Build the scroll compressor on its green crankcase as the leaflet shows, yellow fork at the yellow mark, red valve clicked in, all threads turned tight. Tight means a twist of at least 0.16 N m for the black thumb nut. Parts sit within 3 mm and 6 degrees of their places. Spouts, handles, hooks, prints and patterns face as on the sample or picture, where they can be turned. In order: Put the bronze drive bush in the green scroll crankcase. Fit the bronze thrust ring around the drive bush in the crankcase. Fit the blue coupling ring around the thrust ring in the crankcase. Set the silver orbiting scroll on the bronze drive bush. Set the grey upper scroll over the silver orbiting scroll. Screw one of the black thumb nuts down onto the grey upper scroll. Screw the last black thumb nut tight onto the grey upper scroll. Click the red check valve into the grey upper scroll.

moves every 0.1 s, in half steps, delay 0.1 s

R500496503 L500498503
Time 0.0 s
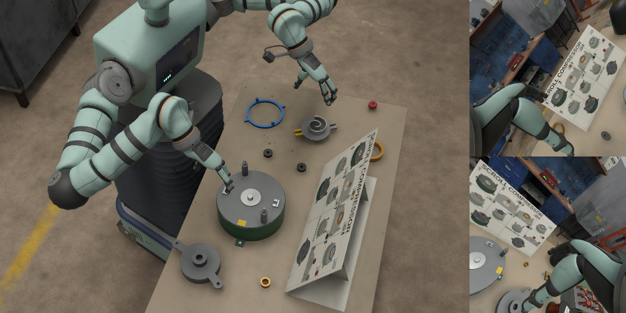C552 R477766441500600500581500442081t513490603i518589604m503590605e397755428 L540762503500600500419500559081t513510603i518411604m503410605e551744581

R506508497500498500500t500506501i500494501m500494500
R514528486500494500500t500511501i500489501m500488500 L497496503
R526546475500490500500t500511501i500488501m500488500
R534560466499488499500t500512500i500489500m500488500e527586507
R540570464499486499500t500511500i500490500m500489500e531598514
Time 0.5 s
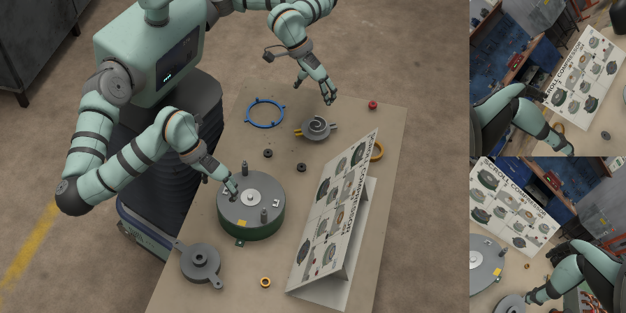C552 R482774436500600501584500446065t513500605i518578606m503578605e399763428 L540762503500600500419500559081t513510603i518411604m503410605e551744581

R541574462499484499500t500511500i500494500m500496500e532594521
R541574459497484500500t500502500i500499500m500499500e531586526
R540574461497486500500t500503500i500498500m500499500e532574527
R541574462499486499500t501516498i500489499m500493499e531566529
R543574461499484499500t500501500i500498500m500497500e534556529
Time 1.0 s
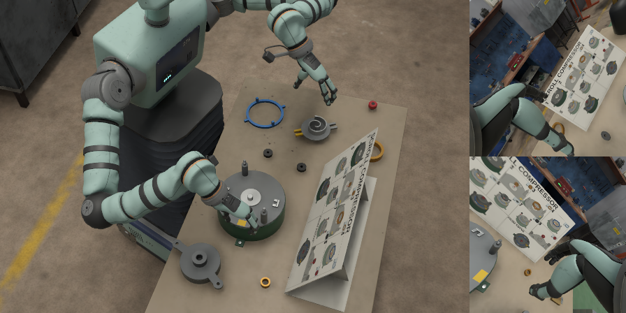C552 R493795425500600501591501459049t513510605i518570606m503572605e407786433 L540762503500600500419500559081t513510603i518411604m503410605e551744581

R541574459497484500500t500507499i500495499m500496499e534544529
R540574461497484500500t499492500i500504500m500501500e534536526 L500498503
R537574464499484499500i500503500
R536574465499486499500
R530564473499488499500
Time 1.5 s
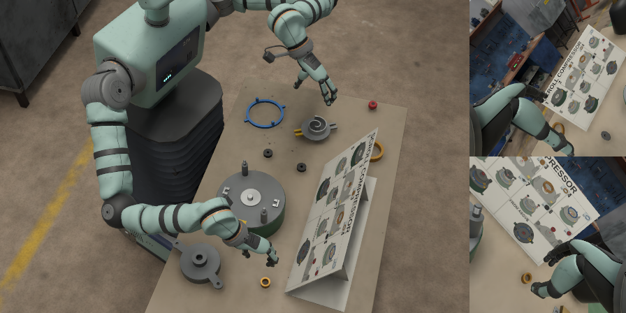C552 R504817413499600501596501473044t512512604i518568605m503568605e416797440 L540762503500600500419500559081t513510603i518411604m503410605e551744581

R518550485497490497500
R507530493
R501510499497498500500
hold
R500494503500500500500
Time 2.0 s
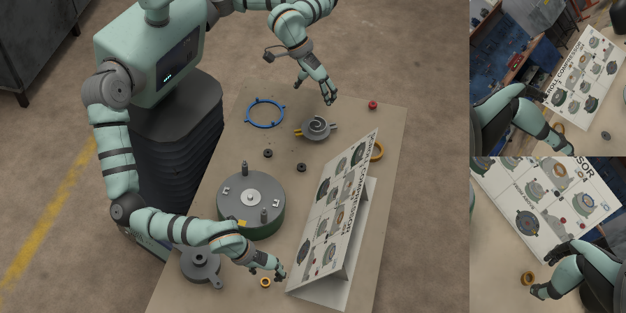C552 R507828409500600500598500480046t512510604i518568605m503568605e420800443 L540762503500600500419500559081t513510603i518411604m503410605e551744581

hold
hold
R499496501
hold
R497492503
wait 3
R500514503t501505500i500496500m500496500
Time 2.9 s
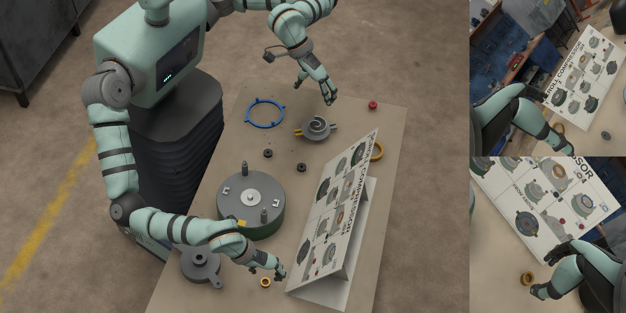C552 R507827409500600500598500479046t512510604i518568605m503568605e420800443 L540762503500600500419500559081t513510603i518411604m503410605e551744581

R500534503t501511500i500494500m500497500
R499542501t501503500i500498500m500499500
R499542501t500505500i500496500m500498500
R500536503t500498500i500499500
R500524503i500499500
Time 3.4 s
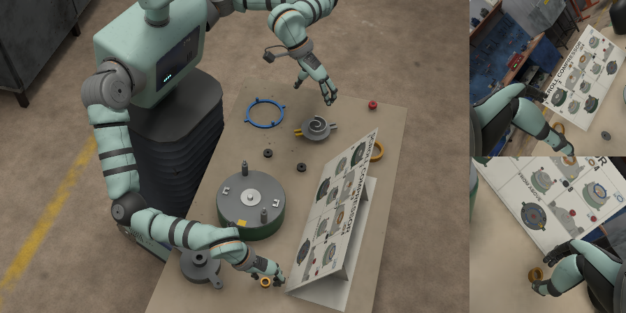C552 R507836409500600500598500479037t513516604i518565605m504566605e420803445 L540762503500600500419500559081t513510603i518411604m503410605e551744581

R499510501i500501500
hold
hold
Rt500504500i500495500m500496500
hold
Rt500504500m500496500
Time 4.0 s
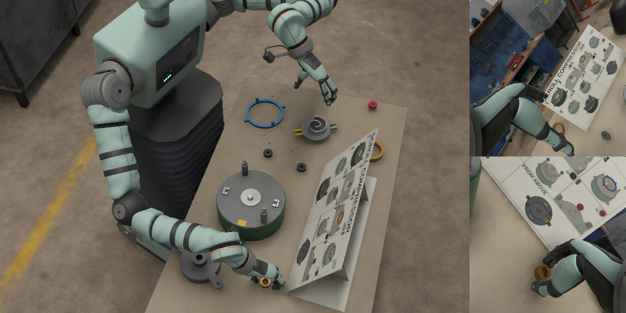C552 R507840409500600500598500479036t513515604i518563605m504564605e420804446 L540762503500600500419500559081t513510603i518411604m503410605e551744581

Rt500504500i500495500m500496500
Ri500495500m500496500
Rt500503500i500495500m500496500
Rt500504500i500494500m500496500
Rt500501500i500499499m500496500
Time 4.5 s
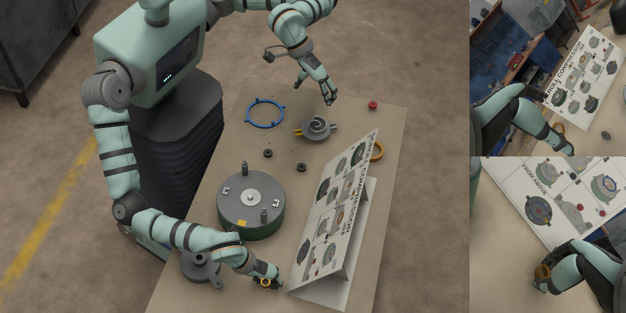C552 R508840409500600500598500479024t513520604i518556606m504557605e420804446 L540762503500600500419500559081t513510603i518411604m503410605e551744581

Rt500499500i500500499m500496500
Rm500496500
Rt500506499i500495499m500501500
Rt501514497i499490498m500499499
hold
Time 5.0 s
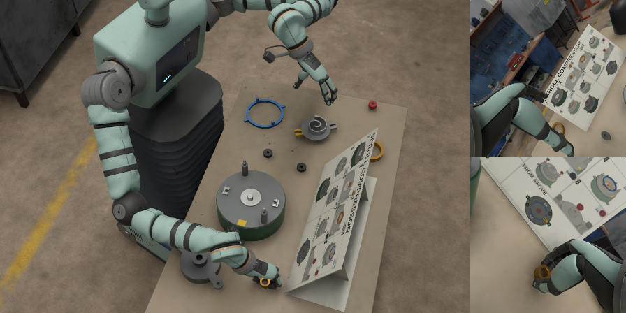C552 R507840409500600500598500479022t513520604i518555605m504553605e420804446 L540762503500600500419500559081t513510603i518411604m503410605e551744581

Rt501514497m500497499
Rt501514496i500490497m500496498
hold
hold
hold
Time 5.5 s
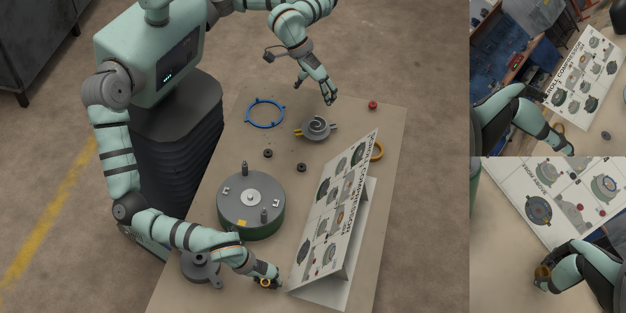C552 R507840409500600500598500479019t513522604i518554605m503554605e420804446 L540762503500600500419500559081t513510603i518411604m503410605e551744581

R500486503
R500470503500498500500
R499448501
R497426503500496500500
R496412510500494500500t502515496i499488497
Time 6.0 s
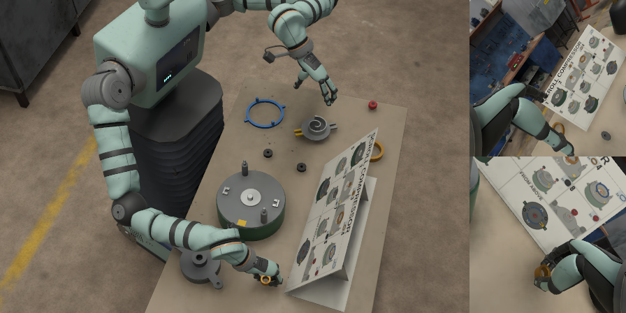C552 R508834409500600500598500480019t512522604i518554605m503554604e420802444 L540762503500600500419500559081t513510603i518411604m503410605e551744581

R493404516500494500500t502517495i499487496m500495499e507470482
R488404528500494500500t502519494i499486495
R484408544500492500500
R478422561501492501500t503519494m501495498
R471444579503492500500
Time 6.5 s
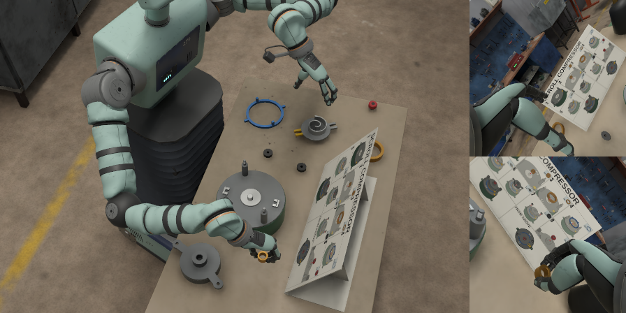C552 R505810415500600499599500486018t512522604i518553605m503554605e418794439 L540762503500600500419500559081t513510603i518411604m503410605e551744581

R467466592501492499500
R465484596501494501500
R467494597501494501500e480510503
R471496602503492500500e489512506
R481498603501492501500e501506504
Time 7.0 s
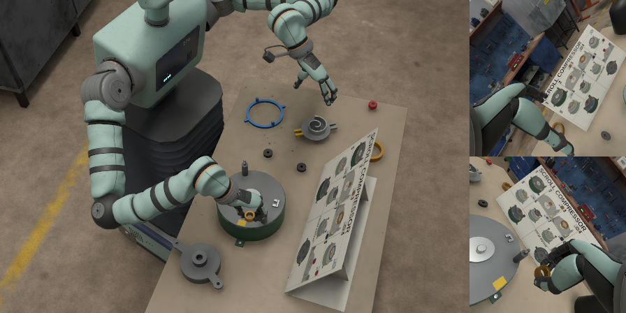C552 R498801439501600499600499493018t513522604i519553605m504554605e410793437 L540762503500600500419500559081t513510603i518411604m503410605e551744581

R495500603501494501500e521504504
R506516586503494500500e530518513
R514542559503494500500e521538524
R512554533501494501500e507544530
R506548514e496538527
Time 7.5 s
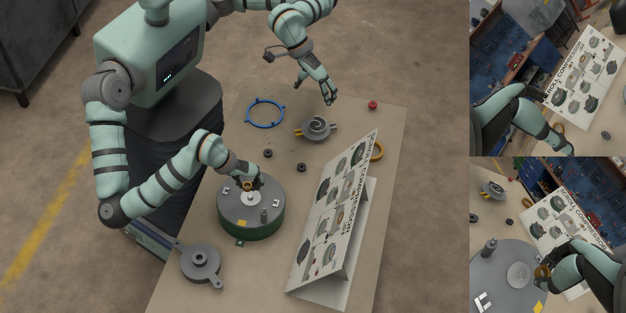C552 R498806463500600500600500498018t513522604i519553605m504554605e414798440 L540762503500600500419500559081t513510603i518411604m503410605e551745581

R499530507500498500500t503517495i498488496m500496498
R497510503t502514497i498490497m500497499
Rt502514496
hold
hold
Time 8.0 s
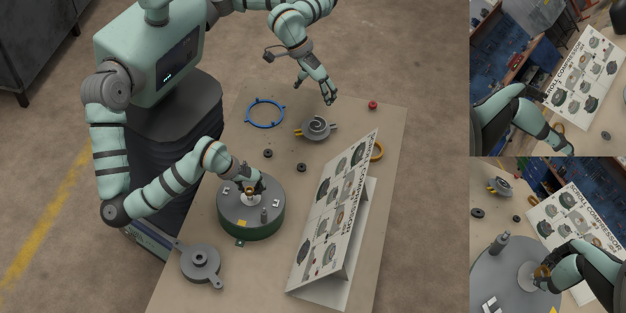C552 R498814464500600500600500500019t513522605i517554605m504554605e413803444 L540762503500600500419500559081t513510603i518411604m503410605e551744581

R499500501
R500504500
R501506501
R501506501
R500508500
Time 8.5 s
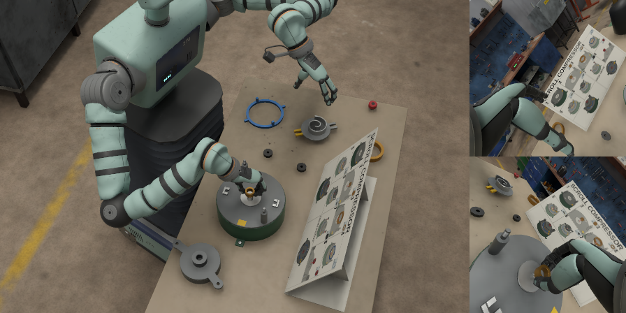C552 R499815464500600500600500500019t513522604i517554606m504554605e413804444 L540762503500600500419500559081t513510603i518411604m503410605e551744581

R499508501
R499506504
R500506503
R499506501
R499508501t500513496i500489496m500497499
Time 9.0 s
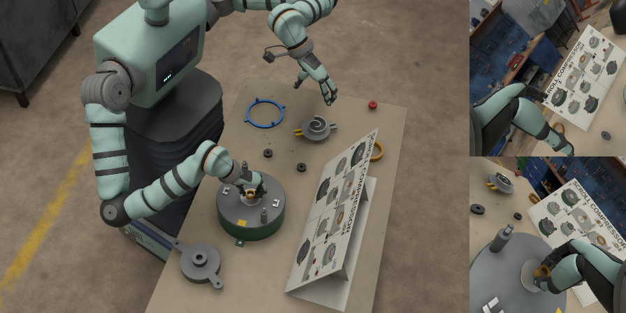C552 R499818464500600500600500500019t513522604i517554606m504554605e412806446 L540762503500600500419500559081t513510603i518411604m503410605e551744581

R499508501
R499508501
R499508501
R499506501i500490497
Rt502515496
